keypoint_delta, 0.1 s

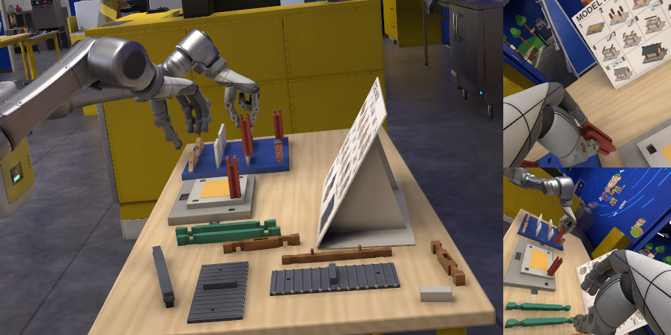R -161 296 1324, 15 96 23, 53 -28 80, 40, tips 14 23 134, 25 79 135, 6 79 136, -11 80 131. L -57 391 1816, -1 100 0, -100 -1 0, 6, tips 16 -32 133, 17 -61 135, 7 -48 68, -11 -47 60. Base. Camera 536, -3 27 96, 99 11 0

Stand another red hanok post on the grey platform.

R500500500502499503497501496t500500501i500500500m500501500r500500500 L483510454505500500492500500t503472489i505527487m500501500r500500500 B500500500
